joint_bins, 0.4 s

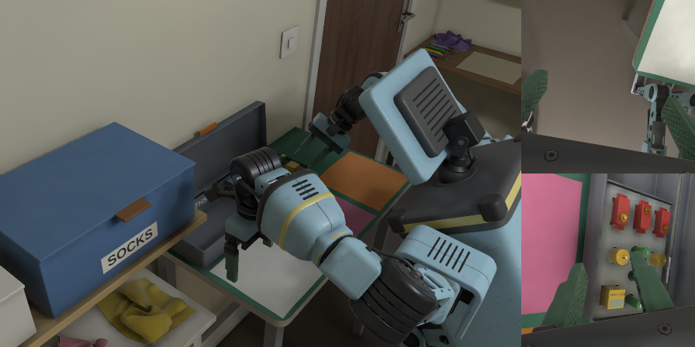R joints 146 30 -87 109 88 -68 -31, 548 -19 158, 43 39 -81, 78 29 55, 42. L joints 40 125 14 102 129 -98 18, 404 450 232, 0 0 -100, 0 -100 0, 110. Torso joints 244. Base. Camera 3 1065 966, 44 -68 -59, -82 -57 6

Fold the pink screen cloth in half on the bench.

127 128 133 129 166 79 168 98 128 128 128 128 128 128 128 255 128 128 128 128
